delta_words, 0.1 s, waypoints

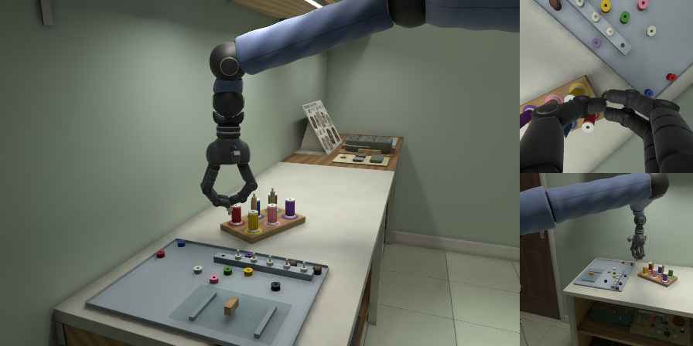R -84 337 948, -3 100 -1, -97 -3 -26, 0, tips 0 -11 158, 15 9 160, -15 7 159. Base. Camera 450, 0 26 97, 100 1 0

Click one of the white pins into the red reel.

R right 8 up 17 away 89 ccw 9t500503498i500496498m500500500 B500501500
